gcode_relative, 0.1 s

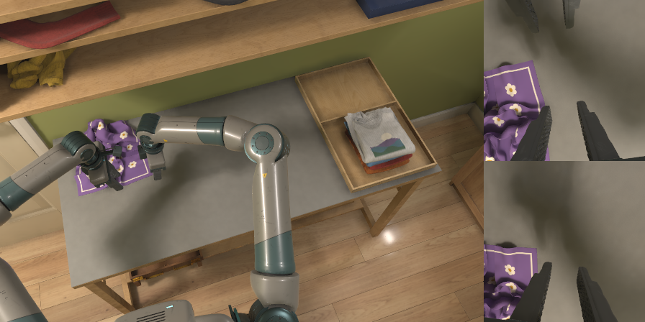R 658 -47 955, 6 12 -99, -100 2 -5, 37. L 659 82 955, 5 -16 -99, -100 1 -5, 37. Base. Camera -59 -125 2191, 47 -14 -87, -30 -95 -1

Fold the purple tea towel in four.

T1 G91 G1 X0.2 Y-0.4 Z-0.1
T2 G91 G1 X0.2 Y-0.4 Z-0.1
M100 (base) -0.5 18.5 0.0
